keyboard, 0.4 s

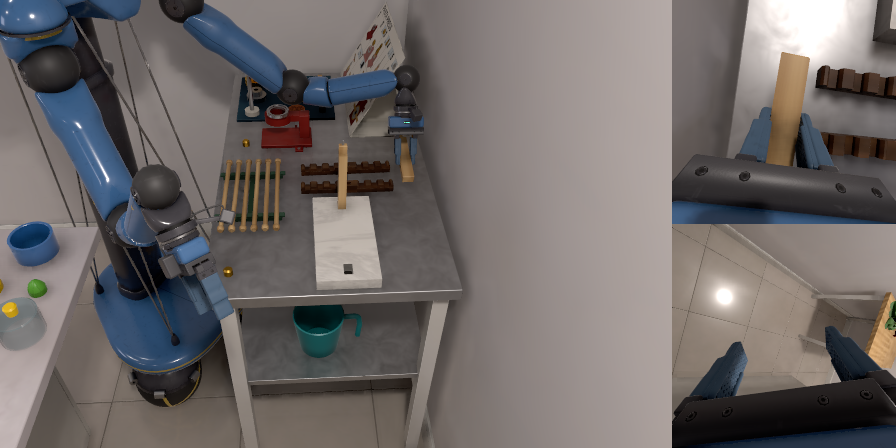R -201 755 627, 39 78 -48, 50 -62 -61, 94. L 207 942 1325, 3 89 -45, -100 2 -3, 31. Base. Camera 989, 1 67 74, 100 -1 0

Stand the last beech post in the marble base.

L> a10 r38 s61 i10 e9 l8 x31
